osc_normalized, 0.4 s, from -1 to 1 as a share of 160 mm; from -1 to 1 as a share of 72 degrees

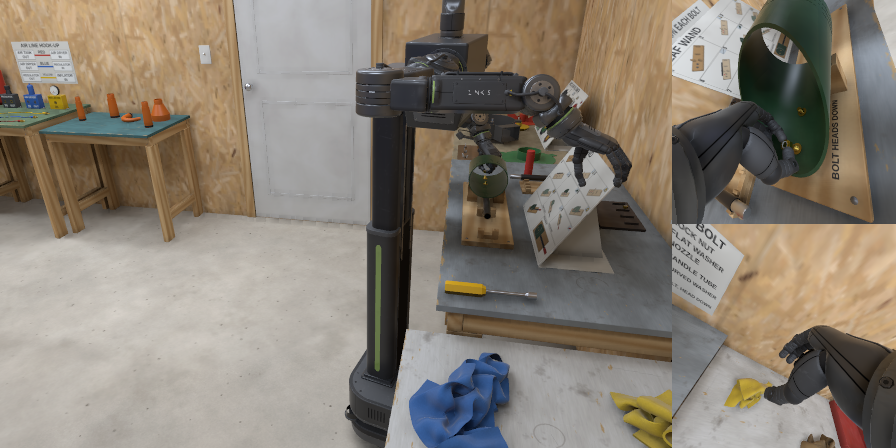R 460 -437 1252, 21 0 -98, 98 1 21, 45, tips 12 11 105, 18 67 105, 3 68 105, -11 68 102, -23 70 92. L 130 347 958, 1 0 -100, -77 64 0, 4, tips 16 -27 90, 16 -48 91, 6 -38 52, -9 -36 47, -18 -35 42. Base. Camera 408 -1439 1595, -41 80 -43, 90 44 -3

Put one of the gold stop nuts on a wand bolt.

[0.000, 0.000, 0.000, 0.000, 0.000, 0.000, -0.10, 0.000, 0.000, 0.000, 0.000, 0.000, 0.000, 0.000, 0.000, 0.000, 0.000, 0.000, 0.000, 0.000, 0.000, 0.000, 0.004, 0.006, -0.006, 0.000, 0.000, 0.000, 1.00, 0.000, 0.000, 0.000, 0.000, 0.000, 0.000, 0.000, 0.000, 0.000, 0.000, 0.000, 0.000, 0.000, 0.000, 0.000, 0.000, 0.000, 0.000]
